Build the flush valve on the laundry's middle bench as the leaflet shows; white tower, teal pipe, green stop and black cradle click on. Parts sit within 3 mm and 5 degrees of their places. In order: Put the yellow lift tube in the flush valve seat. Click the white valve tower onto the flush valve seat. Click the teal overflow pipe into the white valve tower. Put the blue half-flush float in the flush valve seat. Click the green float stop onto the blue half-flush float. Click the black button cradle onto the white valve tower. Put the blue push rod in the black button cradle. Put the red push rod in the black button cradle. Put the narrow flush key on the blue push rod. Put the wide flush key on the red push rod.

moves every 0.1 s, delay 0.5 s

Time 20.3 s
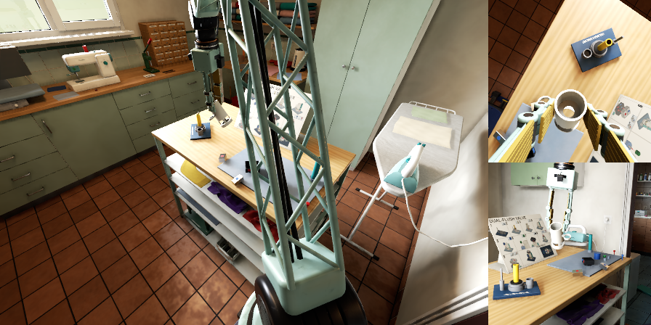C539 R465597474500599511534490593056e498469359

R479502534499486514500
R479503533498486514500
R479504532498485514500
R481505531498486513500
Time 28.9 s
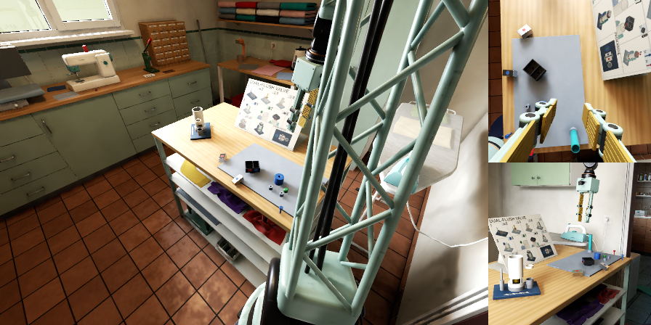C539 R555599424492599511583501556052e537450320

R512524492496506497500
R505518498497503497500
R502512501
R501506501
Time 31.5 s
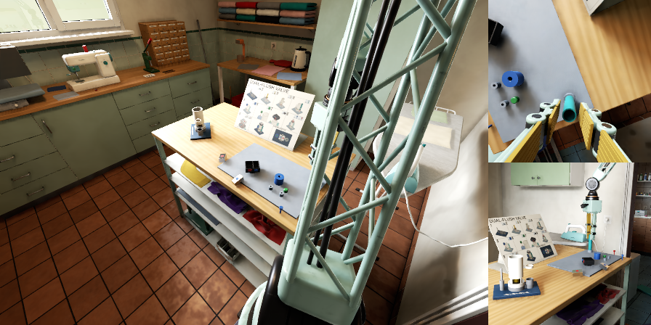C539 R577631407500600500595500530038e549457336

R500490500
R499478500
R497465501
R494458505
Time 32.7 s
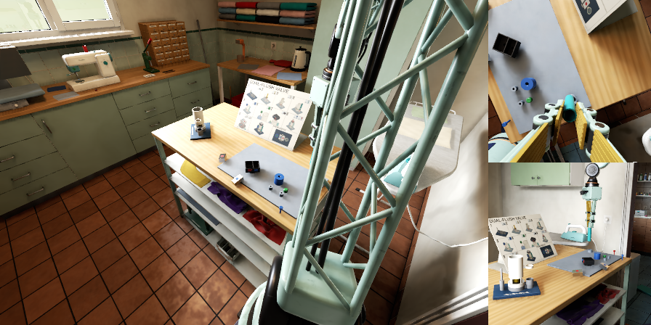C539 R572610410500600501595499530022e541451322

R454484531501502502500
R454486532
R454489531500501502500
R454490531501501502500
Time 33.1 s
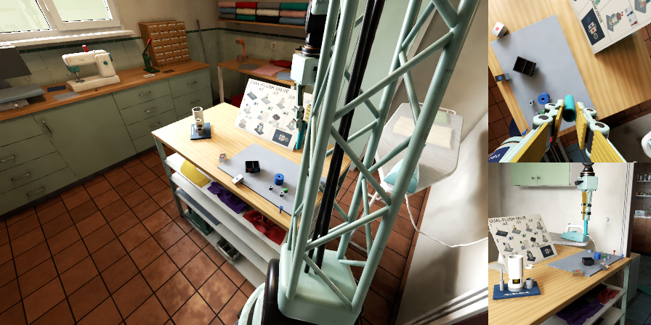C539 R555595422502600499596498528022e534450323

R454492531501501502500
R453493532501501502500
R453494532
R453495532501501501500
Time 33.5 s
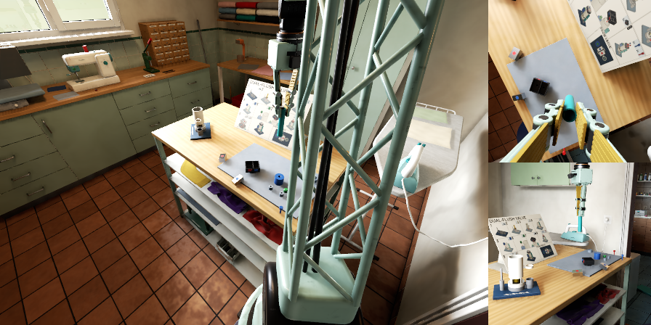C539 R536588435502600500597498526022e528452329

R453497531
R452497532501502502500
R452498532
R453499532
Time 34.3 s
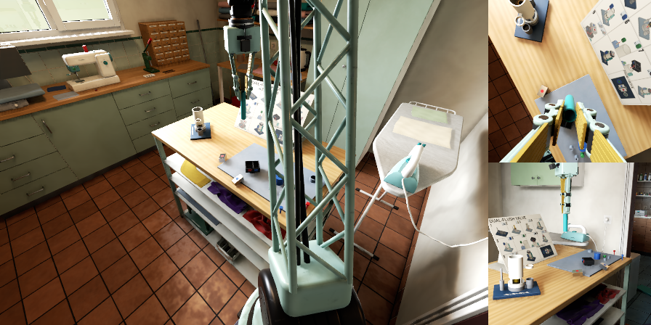C539 R496581461502600499597499523022e513462351

R453505532501502502500
R453507532
R452510533502501501500
R454511531502501501500
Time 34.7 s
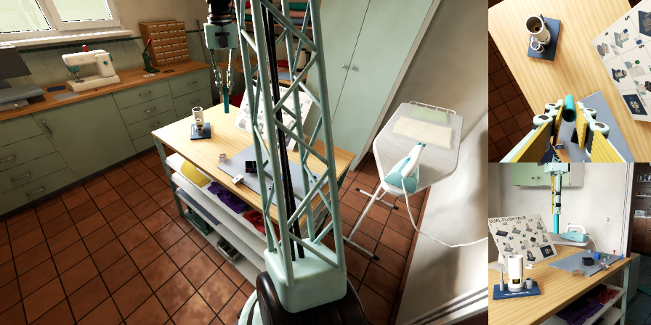C539 R476580475502600499598499521022e503471363

R458513528502501501500
R465516524501501501500
R476519517501501501500
R486520510
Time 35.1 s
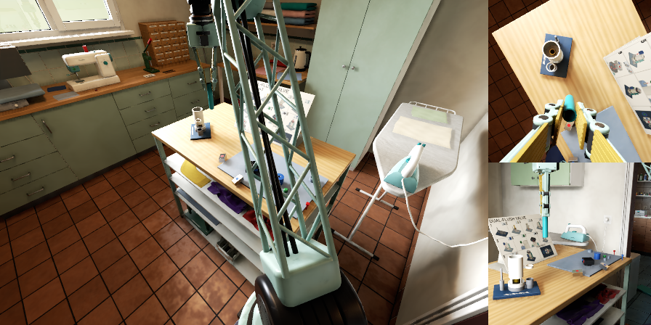C539 R459581486501600499598499519022e491485377

R494515504
R498510502
R500504500
R501501500
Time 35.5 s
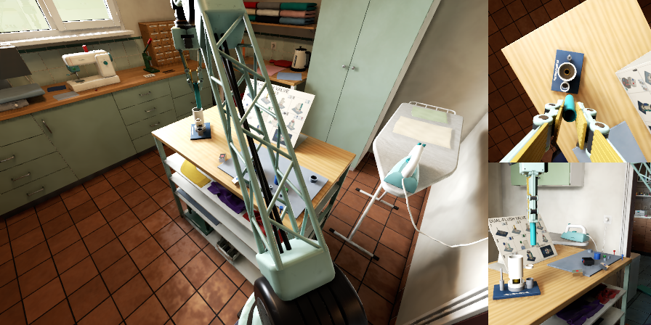C539 R439586500502600499598499518022e480501390

hold
hold
R500511500500500501500
R501522501
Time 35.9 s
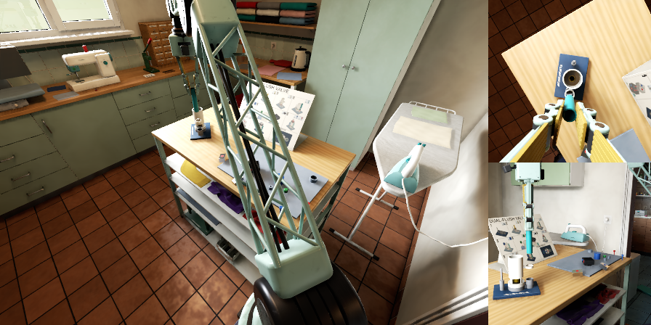C539 R435593502501600500599499517022e478505393

R501527501
R501524500
R500517500
R500513500
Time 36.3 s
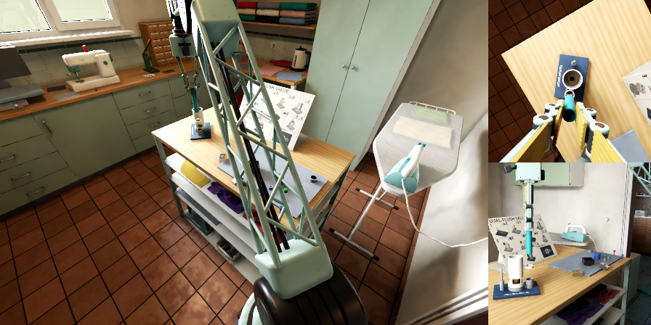C539 R436593502501600500599499517022e478505392

R500510500
R500512500
R500516500
R500521500
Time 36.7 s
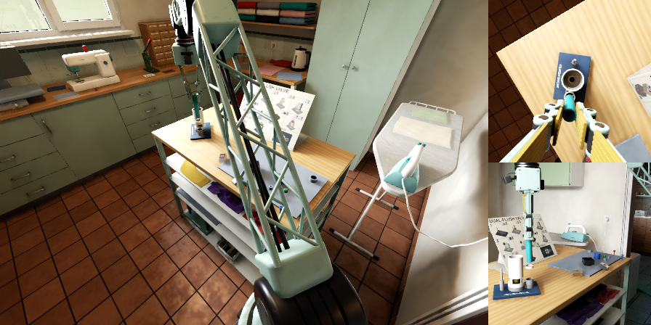C539 R436603502500600500599500517022e478506393

R500523500
R500521500
R500516500
R500513500
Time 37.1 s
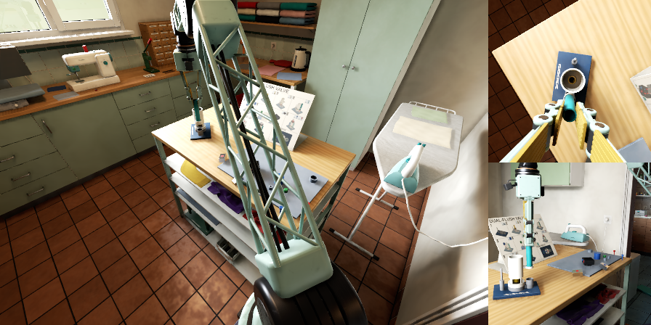C539 R436608502500600500599500517022e478506394

R500511500
R500511500
R500511500
R500511500
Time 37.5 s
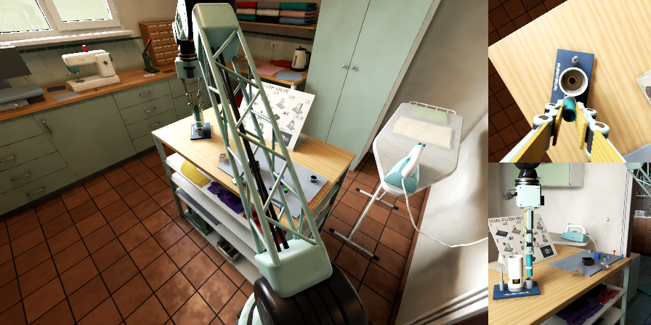C539 R436616502500600500599500517022e478508395

R500509500
R500508500
R500509500
R500511500
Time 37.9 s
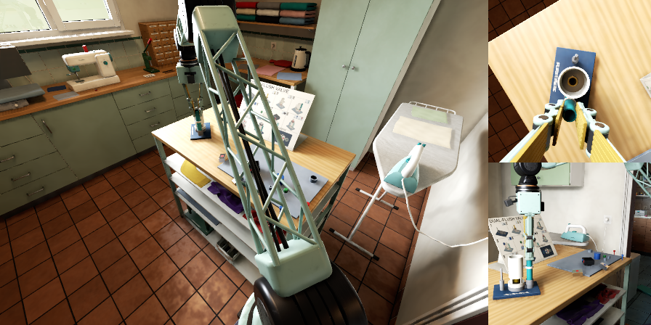C539 R436622503500600500599500517022e477509396

hold
R500511500500500500500
hold
hold
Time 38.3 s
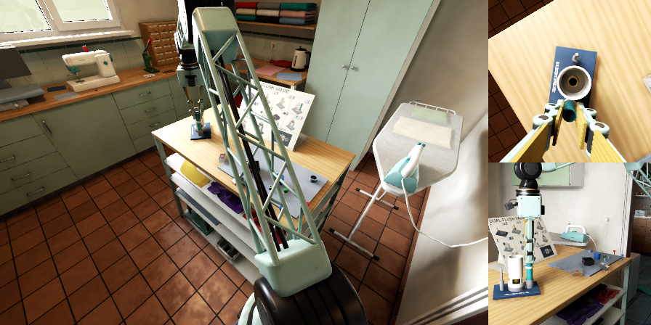C539 R436625503500600500599500517022e477510396

R500506500
R500502500
R500500500
R500498500
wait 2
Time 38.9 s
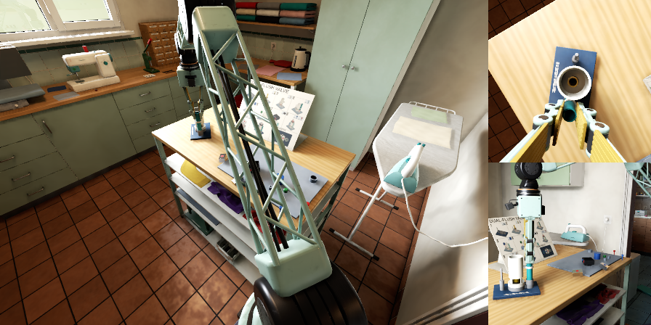C539 R436626503500600501599500517022e477509396

R500499500
R500500500500500500515
hold
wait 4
R500490500
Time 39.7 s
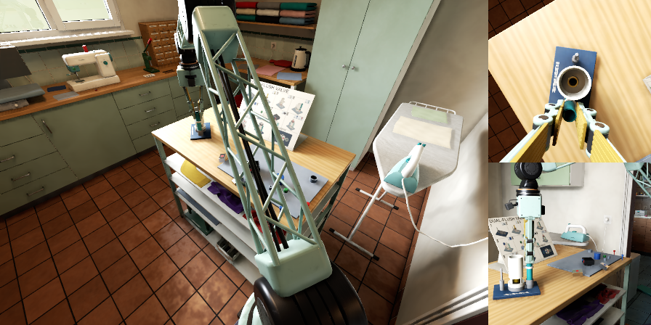C539 R436626502500600501599500517022e477509396

R501479499
R504467496500501500500
R508463492500502500530
R520467481500503500500
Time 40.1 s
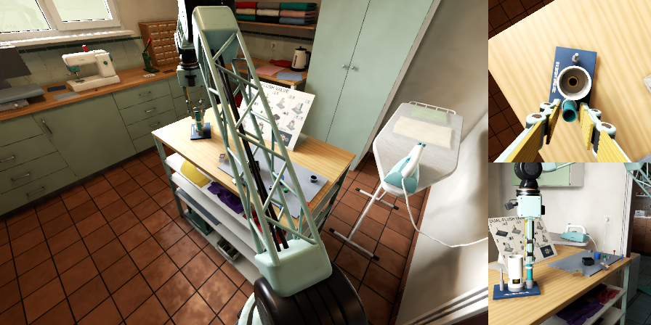C539 R436625502500600501599500517038e477509396

R531476470500504500500
R537485464500504500500
R538488462500504500500
R539491461500504499500
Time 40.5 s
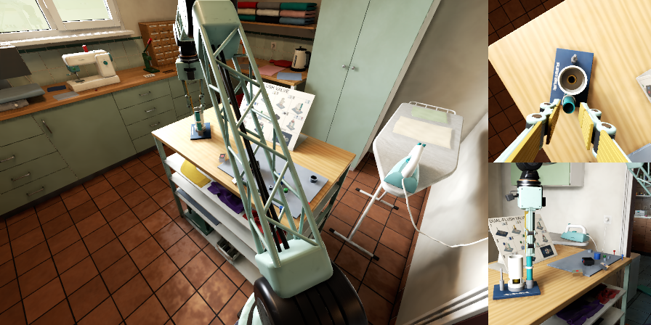C539 R437616501500600501599500516038e478506394

R539493461499504499500
R539496461499504499500
R540498462499504499500
R539499461499504499500
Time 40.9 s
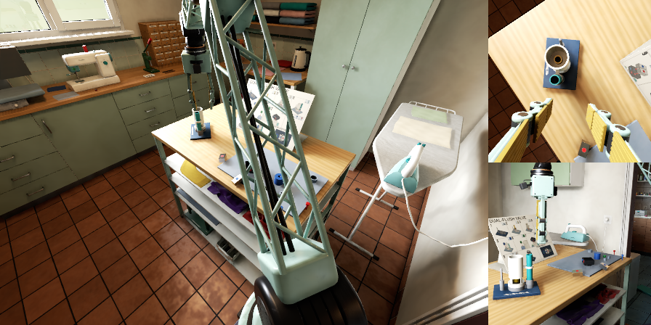C539 R450606489499600503599501511068e487490382

R539500462499504499500
R539501462498504499500
R539502462498504499500
R539504462499504498500
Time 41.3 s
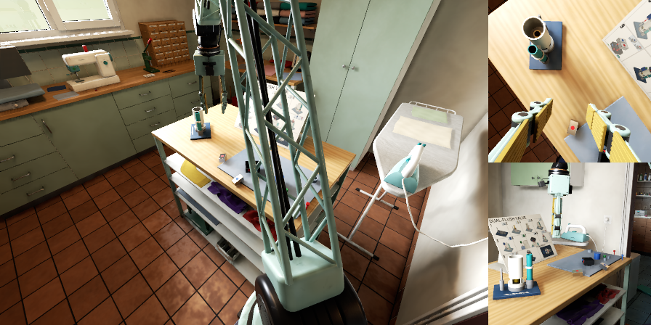C539 R467604472499600505600501505068e497474366

R539504462499504498500
R539505462499504499500
R539508463499504499500
R538509462499504498500
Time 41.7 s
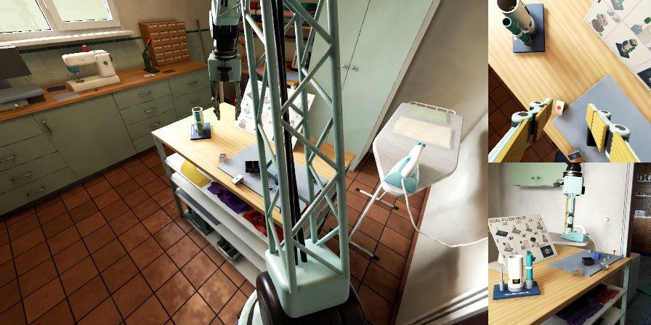C539 R483604456498600506600502499068e506464352

R538510462499504498500
R538513463499504498500
R538515463499504498500
R537518464499504498500
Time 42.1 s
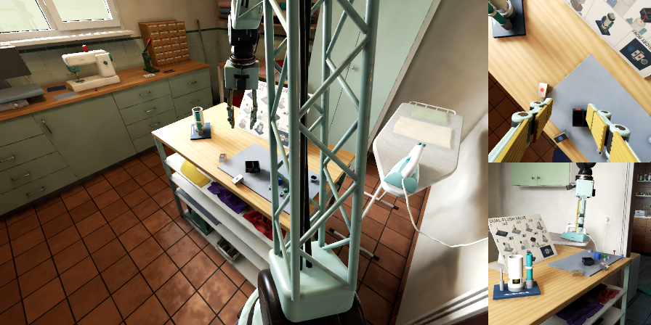C539 R500607439499600507600502493068e514456338

R536521465499504498500
R534526468499504498500
R531531470499503498500
R524534477499503498500
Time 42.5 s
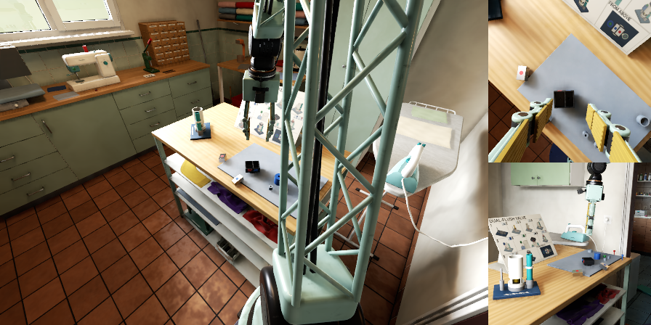C539 R516612423499600508599502487068e521452327

R516535484499503498500
R509531492
R504525497
R501516500500500499500
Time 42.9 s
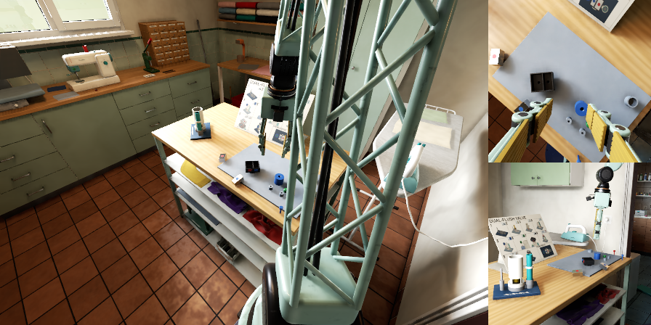C539 R529620410500600509598502482068e527450322

R500509501
R500504501
hold
hold
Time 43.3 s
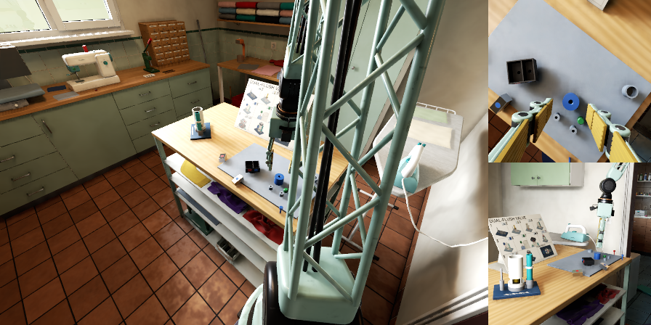C539 R537635402501600508598501479068e530452329

hold
R501507501
R502515502500500500486
R502521503
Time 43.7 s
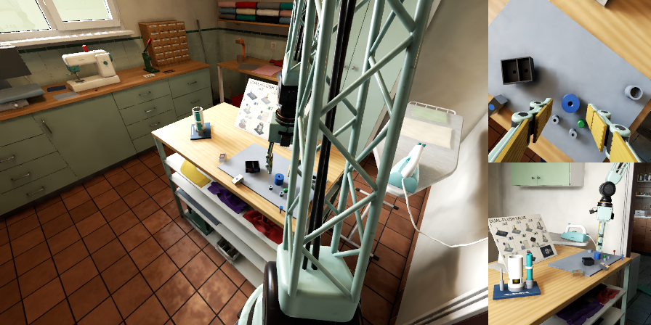C539 R537639402502600508598500479068e530454334

R501521502
R500518502
R500515501
R500510500
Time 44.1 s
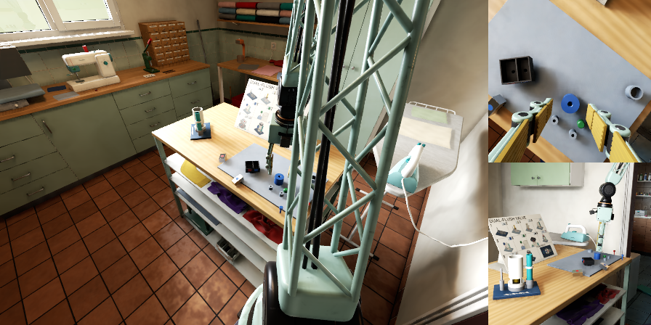C539 R538641403502600508598500479068e531454335

R500506500
R500502500
hold
hold
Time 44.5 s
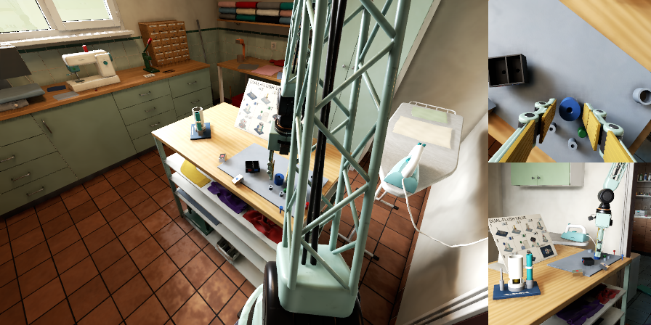C539 R538649404502600508598500479054e532459344

R500500500500500500460
R500500500500500500460
R500500500500500500460
hold
R500500500500500500460
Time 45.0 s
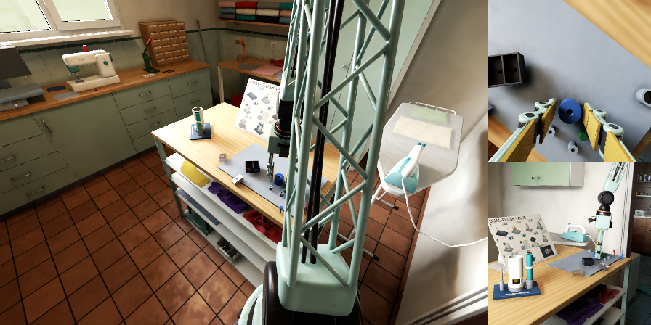C539 R538652404502600508598500479054e532460347

R500500500500500500490
R500494500500500500490
R500484501500500500490
R498472503
R494463507500499500500
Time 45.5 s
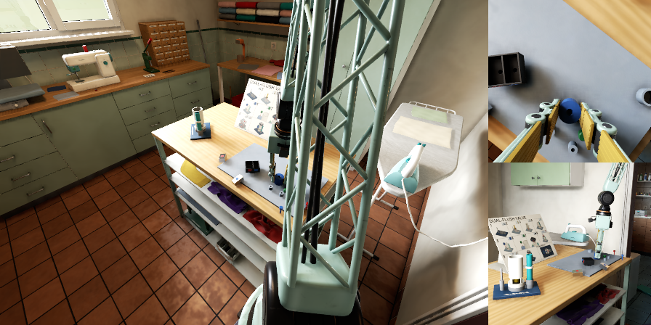C539 R538652404502600508598500479039e532460347

R488457514499498500500
R481457522499497500500
R475461530499497500500
R470466535500497500500
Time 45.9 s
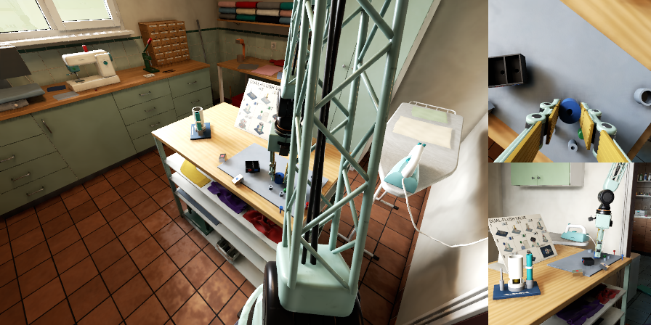C539 R538648404502600509598500479038e532459344

R468472538500496501500
R466476540501496501500
R465479541501496502500
R464482541501496502500
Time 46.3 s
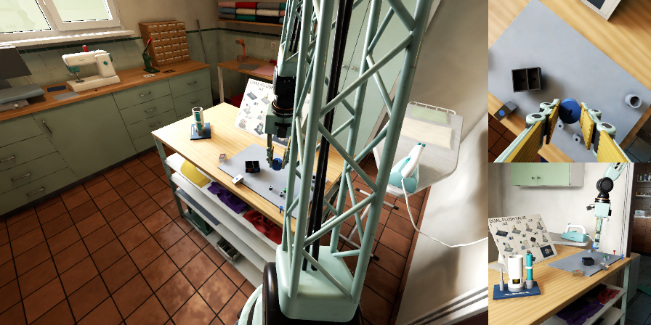C539 R533631409502600509598500481038e528453331

R465485542501496502500
R464487543501497501500
R463488543501497501500
R463490543502496501500
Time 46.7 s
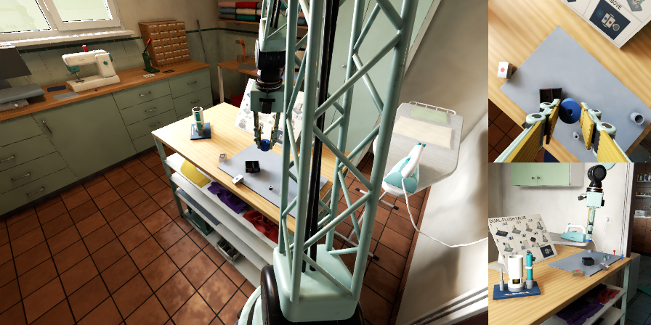C539 R520618425503600508599498486038e522453332

R463491544502496502500
R462493544502496502500
R462494544502496501500
R462495544502496501500
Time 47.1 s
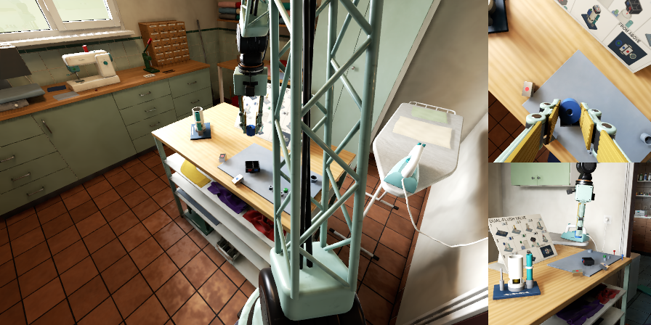C539 R505610442502600507600499491038e516457341

R463497545502496501500
R462498545502496502500
R462499544502497502500
R462499544502497501500
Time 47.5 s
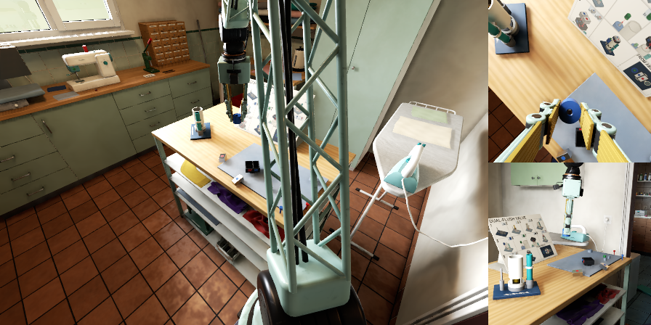C539 R490606460501600507600499496038e509464353

R462501545502496501500
R461503545502496501500
R462504545502496501500
R462505544503496501500
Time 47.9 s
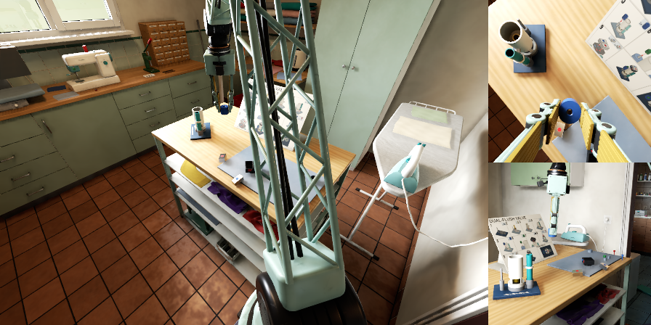C539 R474603479501600507600499502038e501474367

R464507543503496501500
R466509540502497502500
R468510538502497502500
R472511534502497501500
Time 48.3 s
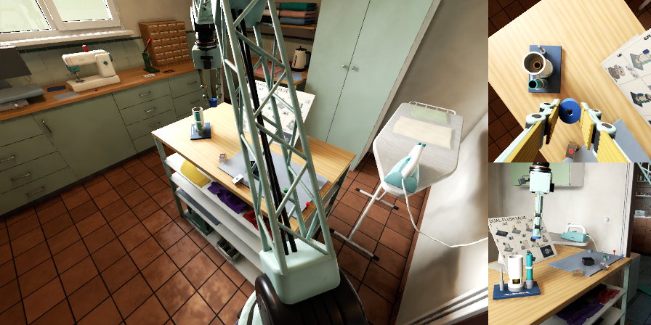C539 R458603497501600506600499506038e491489382

R475513530502497501500
R481517523502497501500
R487519515
R493516508
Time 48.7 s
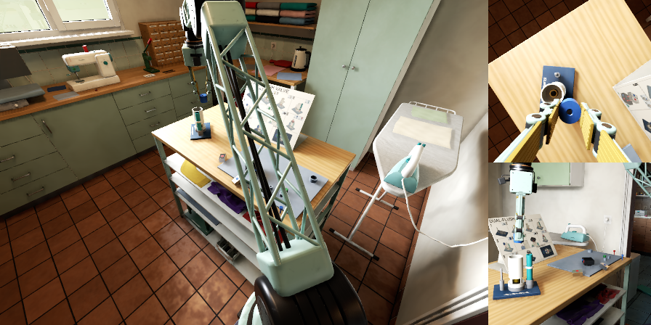C539 R443604515500600507599499512038e482510398

R498512504
R500506501
hold
hold
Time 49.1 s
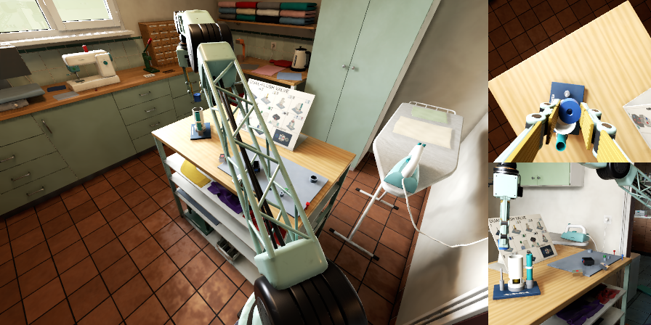C539 R433609527499600508599500516038e475532409

hold
R500511500
R499521499499499499500
R499527500
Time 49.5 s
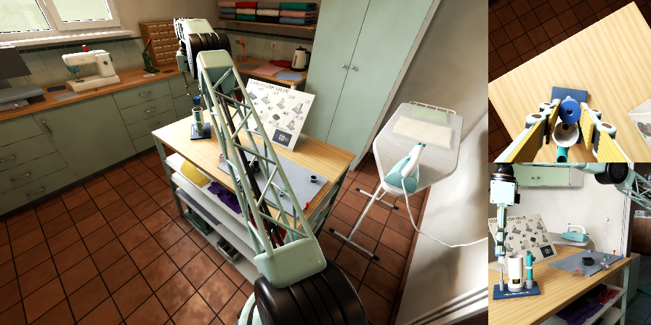C539 R432614529498600509599500516038e474536411

R500524500500500500500
R500517500
R500513500
R500510500
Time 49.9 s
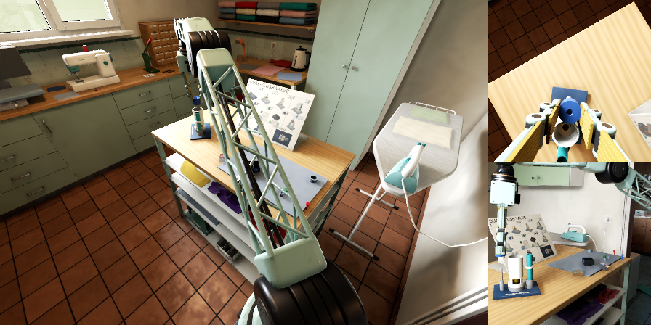C539 R432614529498600509599500516038e474535411

R500510500
R500513500
R500518500
R500521500
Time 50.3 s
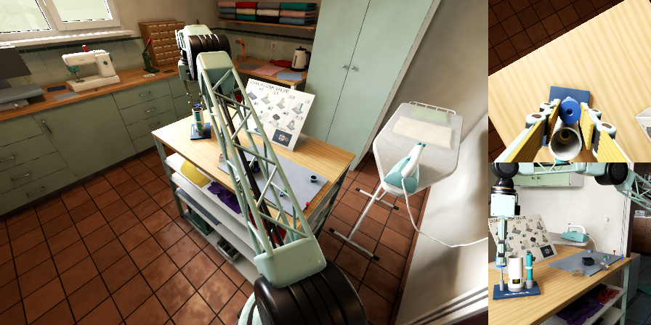C539 R431625529499600508599500517038e473537412

R500520500
R500516500
R500511500
R500505500
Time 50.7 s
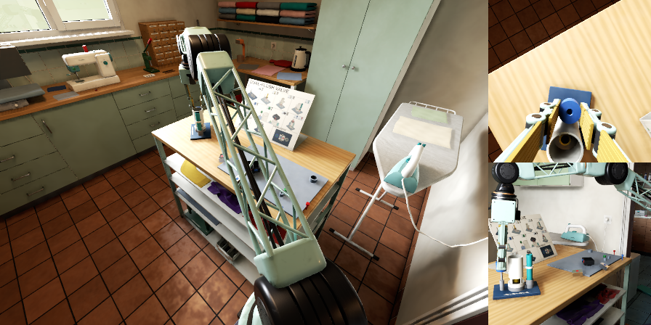C539 R431630529499600508599500517038e473537412

hold
hold
hold
R500501500500500500516
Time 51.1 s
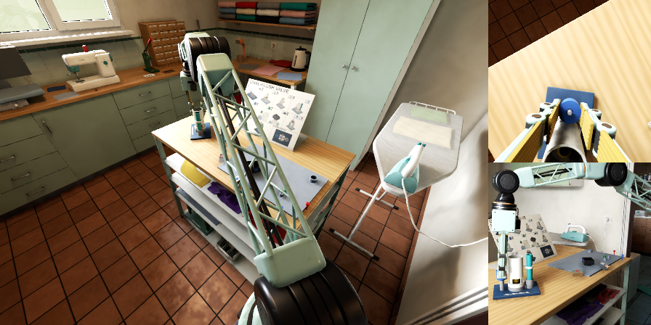C539 R431639529499600508599500517038e473538412

hold
hold
hold
hold
hold
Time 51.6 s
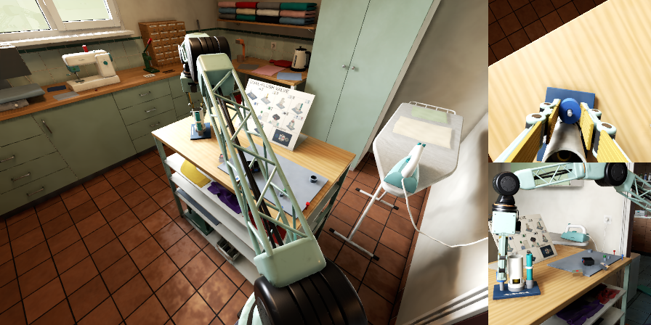C539 R431640529499600508599500517038e473538412

hold
hold
R500490500
R500477500
R500463499
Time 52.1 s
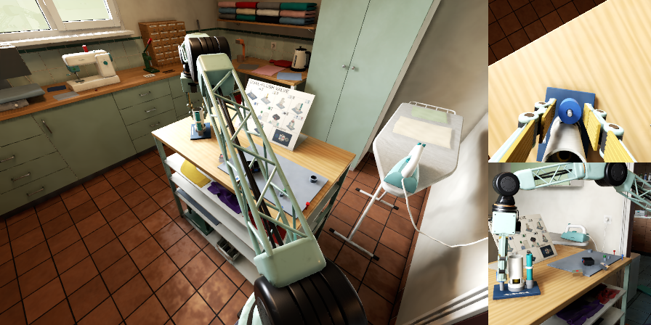C539 R431640529499600508599500517054e473538412

R501456499
R504451494500502500500
R509452489499504500492
R516461480499505499500
R522472474499506499500
